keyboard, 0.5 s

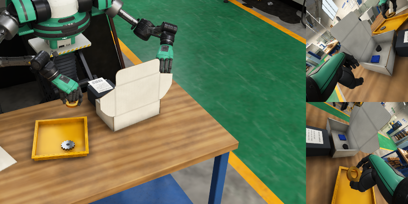R -316 991 1400, 1 100 0, 98 -1 -19, 30, tips 15 15 124, 15 77 125, 7 44 64, -9 41 57, -21 40 52. L 52 979 1617, -5 97 -25, 16 26 95, 39, tips 15 -20 125, 21 -74 125, 4 -74 125, -13 -75 121, -28 -77 109. Base. Camera 1973, 1 57 82, 100 -2 0

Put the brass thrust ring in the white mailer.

R> d95 r11 w69 q17 x15 middle 0 1 -1 ring -1 2 -1
